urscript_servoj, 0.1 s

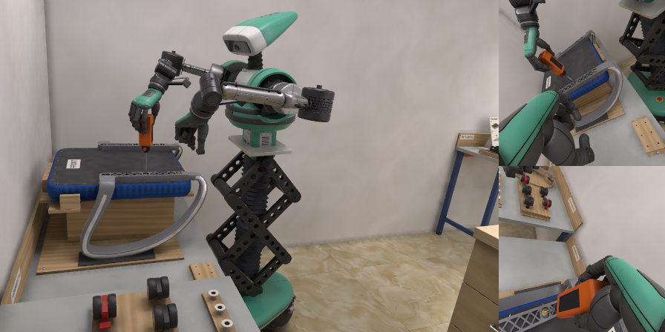R joints 106 12 -94 95 73 -59 43, 463 153 437, 5 0 -100, 69 72 3, 36, tips 2 16 123, 22 63 125, 6 70 125, -12 61 122, -27 63 110. L joints 58 96 -49 93 131 -89 -81, 365 446 436, 1 0 -100, -16 99 -1, 13, tips 17 -27 106, 17 -66 107, 6 -43 74, -10 -41 65, -21 -39 59. Torso joints 294. Base. Camera 623 1466 739, -37 -88 -30, -93 36 10
servoj([1.8420, 0.2115, -1.6353, 1.6549, 1.2823, -1.0234, 0.7586]) # right
rq_move(161) # right
set_thumb([0.002, 0.016, 0.123]) # right
set_index([0.022, 0.063, 0.125]) # right
set_middle([0.006, 0.070, 0.125]) # right
set_ring([-0.012, 0.061, 0.122]) # right
set_little([-0.027, 0.063, 0.110]) # right
servoj([1.0139, 1.6753, -0.8535, 1.6217, 2.2811, -1.5539, -1.4181]) # left
rq_move(221) # left
set_thumb([0.017, -0.027, 0.106]) # left
set_index([0.017, -0.066, 0.107]) # left
set_middle([0.006, -0.043, 0.074]) # left
set_ring([-0.010, -0.041, 0.065]) # left
set_little([-0.021, -0.039, 0.059]) # left
set_torso([0.294])
set_base([0.000, 0.000, 0.0000])

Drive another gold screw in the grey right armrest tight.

servoj([1.8414, 0.2081, -1.6418, 1.6522, 1.2767, -1.0336, 0.7792]) # right
rq_move(200) # right
set_thumb([0.029, 0.054, 0.112]) # right
set_index([0.020, 0.049, 0.120]) # right
set_middle([0.004, 0.055, 0.120]) # right
set_ring([-0.012, 0.056, 0.120]) # right
set_little([-0.027, 0.064, 0.110]) # right
servoj([1.0141, 1.6731, -0.8527, 1.6203, 2.2794, -1.5549, -1.4169]) # left
set_base([0.000, 0.000, -0.0005])
